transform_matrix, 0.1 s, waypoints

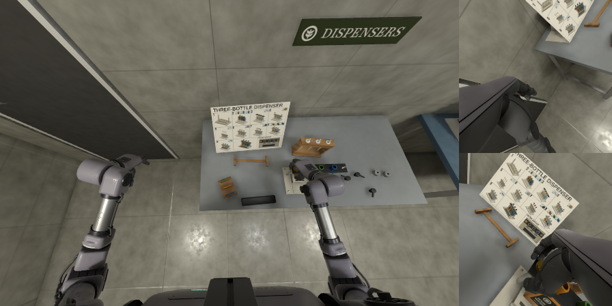R 397 -336 150, 0 1 -100, 98 20 0, 41, tips 16 21 125, 23 73 125, 5 80 126, -11 40 66, -27 38 60. L 393 406 240, -22 22 -95, -92 26 28, 96, tips 15 12 123, 26 -105 124, 5 -106 125, -16 -106 122, -40 -102 103. Base. Camera 216 -1 916, 36 -1 -93, -3 -100 0
right matrix: -0.202 0.979 0.003 0.397 0.979 0.202 0.007 -0.336 0.006 0.005 -1.000 0.150; gripper: 0.041; thumb: 0.016 0.021 0.125; index: 0.023 0.073 0.125; middle: 0.005 0.080 0.126; ring: -0.011 0.040 0.066; little: -0.027 0.038 0.060
left matrix: -0.310 -0.924 -0.224 0.393 -0.939 0.261 0.224 0.406 -0.148 0.280 -0.949 0.240; gripper: 0.096; thumb: 0.015 0.012 0.123; index: 0.026 -0.105 0.124; middle: 0.005 -0.106 0.125; ring: -0.016 -0.106 0.122; little: -0.040 -0.102 0.103
base: 0.000 0.000 0.000

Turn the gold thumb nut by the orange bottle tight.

right matrix: -0.204 0.979 0.000 0.401 0.979 0.204 0.006 -0.362 0.005 0.001 -1.000 0.150; gripper: 0.037; middle: 0.005 0.073 0.125
left matrix: -0.307 -0.927 -0.215 0.394 -0.940 0.260 0.221 0.404 -0.149 0.270 -0.951 0.240
